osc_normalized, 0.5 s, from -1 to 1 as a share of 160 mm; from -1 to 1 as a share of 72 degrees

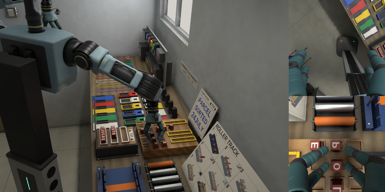R 270 -466 37, -38 -26 -89, -58 82 1, 30, tips 19 -23 131, 19 23 131, -19 23 131, -19 -23 131. L 352 213 464, 0 0 -100, 0 -100 0, 112, tips 19 66 131, 19 -66 131, -19 -66 131, -19 66 131. Base. Camera -768 -871 911, 79 36 -49, 42 -91 2

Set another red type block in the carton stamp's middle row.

[0.000, 0.000, 0.000, 0.000, 0.000, 0.000, 0.74, 0.000, 0.058, -0.006, 0.000, -0.055, -0.002, 0.000, -0.056, -0.010, 0.000, 0.060, -0.010, 0.000, 0.000, 0.000, 0.000, 0.000, 0.000, -1.00, 0.000, 0.000, 0.000, 0.000, 0.000, 0.000, 0.000, 0.000, 0.000, 0.000, 0.000, 0.000, 0.000, 0.000, 0.000]
